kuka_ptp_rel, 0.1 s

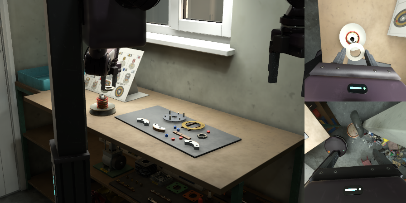R joints 147 4 125 116 31 36 148, 343 -495 1227, 0 0 -100, 0 -100 0, 110. L joints -7 0 66 96 9 -88 43, 164 607 940, -7 14 -99, 89 46 0, 59. Torso joints 939. Base. Camera -236 -1201 1466, 31 90 -31, 94 -33 0

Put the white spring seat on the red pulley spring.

L: PTP_REL {A1 0.25, A2 0.77, A3 0.98, A4 -1.53, A5 0.56, A6 0.66, A7 0.48}
L: GRIP(48.7)
